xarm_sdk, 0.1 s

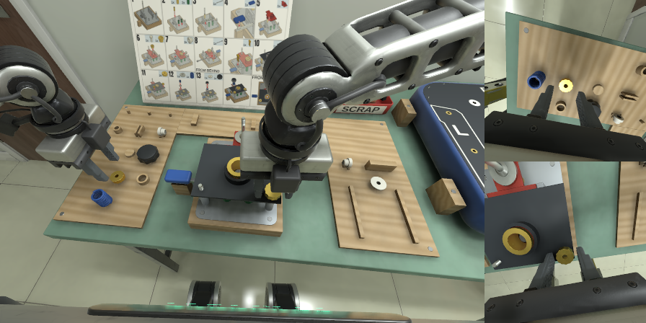R 281 -47 106, 0 0 -100, 0 -100 0, 40. L 354 295 57, 0 0 -100, 100 -7 0, 41. Base. Head 2 55. Camera 112 2 431, 57 2 -82, 3 -100 0
right.set_servo_cartesian([281.4, -46.6, 106.1, -179.9, 0.1, -0.2])
right.set_gripper_position(310)
left.set_servo_cartesian([354.4, 295.5, 56.9, -179.8, 0.1, 85.9])
left.set_gripper_position(320)
base.move(0.0, 0.0, 0.0)
head.move(1.6, 55.0)

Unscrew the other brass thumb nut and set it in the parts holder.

right.set_servo_cartesian([281.5, -46.6, 106.1, -179.9, 0.1, -28.7])
left.set_servo_cartesian([354.4, 295.5, 56.8, -179.8, 0.1, 85.9])
base.move(0.1, 0.0, 0.0)
head.move(1.7, 54.9)
